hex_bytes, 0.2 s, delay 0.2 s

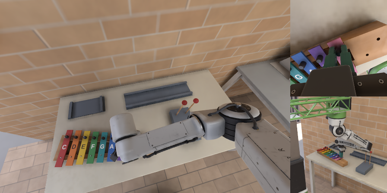R -70 573 94, 0 100 0, 97 0 -25, 13. Base. Camera 1422, 0 86 51, 100 0 0

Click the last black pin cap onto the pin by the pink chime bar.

8008008007FA803801B48800800800
